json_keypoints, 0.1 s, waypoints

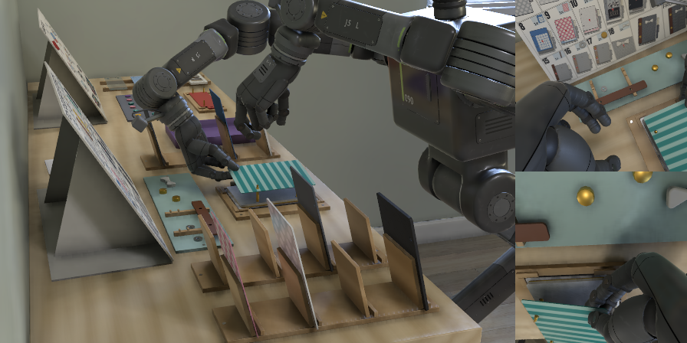R 477 -51 49, -77 59 -25, 7 -31 -95, 0, tips 16 41 123, 25 50 125, 7 52 125, -10 43 56, -22 42 51. L 458 120 185, -29 -34 -89, -95 -1 31, 34, tips 15 -22 124, 24 -71 125, 6 -71 125, -10 -40 66, -21 -39 60. Base. Camera 825 1295 531, -27 -90 -33, -96 29 0
{"right": {"points": [568.9, -121.3, 78.9, 476.0, -47.6, 58.0, 477.4, -53.9, 39.1], "thumb": [15.6, 41.2, 123.1], "index": [24.8, 50.1, 124.8], "middle": [6.8, 51.6, 124.7], "ring": [-9.9, 43.3, 55.8], "little": [-22.0, 41.7, 50.6]}, "left": {"points": [493.0, 160.7, 292.7, 432.8, 119.4, 193.7, 483.9, 120.2, 176.9], "thumb": [15.2, -22.5, 124.0], "index": [23.8, -71.3, 125.4], "middle": [6.4, -71.3, 125.4], "ring": [-9.8, -40.3, 66.0], "little": [-21.4, -39.3, 59.7]}, "base": [0.0, 0.0, 0.000]}

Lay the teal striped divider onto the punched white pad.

{"right": {"points": [568.4, -121.9, 81.9, 476.1, -47.4, 61.0, 477.5, -53.7, 42.0], "thumb": [15.7, 39.9, 123.3], "index": [24.7, 52.2, 125.0], "middle": [6.6, 53.6, 124.9], "ring": [-10.1, 42.7, 55.6], "little": [-21.4, 41.7, 51.3]}, "left": {"points": [493.0, 160.8, 292.5, 433.3, 118.8, 193.6, 484.5, 119.8, 176.9], "thumb": [15.4, -22.0, 124.0], "index": [23.7, -71.4, 125.4], "middle": [6.3, -71.3, 125.3], "ring": [-9.8, -40.4, 65.6], "little": [-21.2, -39.4, 59.7]}, "base": [0.2, 0.1, -0.001]}
